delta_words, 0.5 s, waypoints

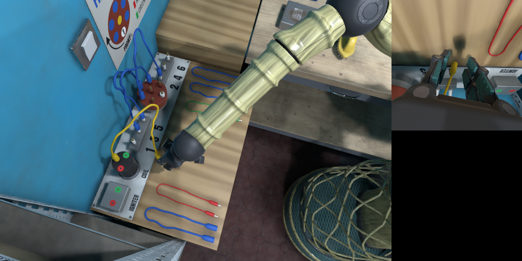R -78 894 242, -32 94 10, -52 -9 -85, 40. Camera 953, 2 93 36, 100 -2 0

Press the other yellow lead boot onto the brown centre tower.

R left 28 down 29 away 15 tipaway 1 tipleft 2 close 8
